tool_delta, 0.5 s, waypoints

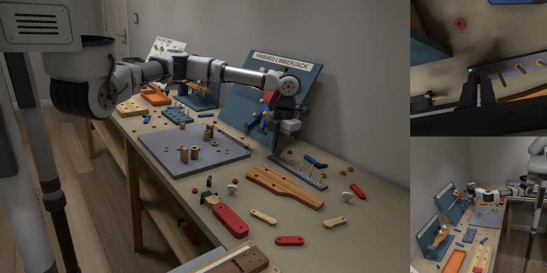R 260 406 780, 0 100 -1, 54 -1 -84, 7. Base. Camera 440, 2 43 90, 100 -5 0

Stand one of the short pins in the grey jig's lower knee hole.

R499500484500500500493 B500500500
